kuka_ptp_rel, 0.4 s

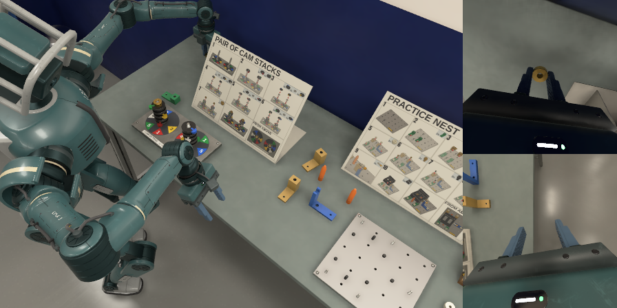R joints 124 44 -118 117 -96 81 102, 471 -224 161, 37 -23 -90, -54 -84 -1, 60. L joints 95 71 -98 69 93 -87 44, 469 549 68, 1 0 -100, 72 -69 0, 28. Torso joints 327. Base. Camera 494 -689 1038, 3 59 -81, 100 -6 0

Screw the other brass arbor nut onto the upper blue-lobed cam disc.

R: PTP_REL {A1 -0.05, A2 -0.03, A3 -0.01, A4 -0.09, A5 0.00, A6 -0.03, A7 -0.05}
L: PTP_REL {A1 4.24, A2 10.63, A3 4.32, A4 27.97, A5 -0.51, A6 -7.89, A7 26.12}
L: GRIP(17.1)
